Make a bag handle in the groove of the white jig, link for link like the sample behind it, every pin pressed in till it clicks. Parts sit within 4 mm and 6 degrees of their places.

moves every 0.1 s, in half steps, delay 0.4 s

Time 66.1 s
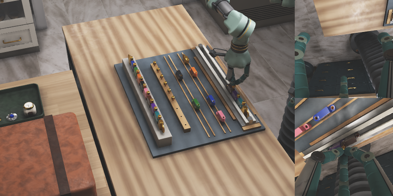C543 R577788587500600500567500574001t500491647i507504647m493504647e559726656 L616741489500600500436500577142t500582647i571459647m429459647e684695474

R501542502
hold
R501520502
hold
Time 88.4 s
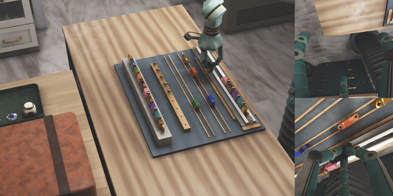C543 R558791617500600500568500573012t500487646i511506646m487508646e572725686 L616740489500600500436500577142t500582647i571459647m429459647e684695474

hold
hold
R501510502495498497500
R500524503489498494500
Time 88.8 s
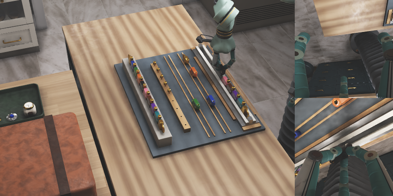C543 R568793616500600500568500573012t500487646i511506646m487508646e572726686 L616740489500600500436500577142t500582647i571459647m429459647e684695474

R501532502489498494500
R504530499
R505520496
R505512496t500507497i492496496m509493495
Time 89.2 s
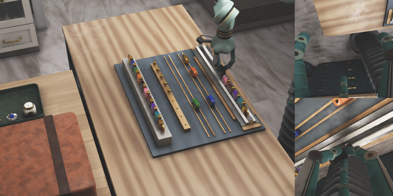C543 R568794616501600498567501574012t500487646i511506646m487508646e572726686 L616741489500600500436500577142t500582647i571459647m429459647e684695474

Rt500502499i497498499m503498499
Rt500499500i501500500m500501500
Rt500498500i502501500m499501500
Rt500497500i503502500m497502500
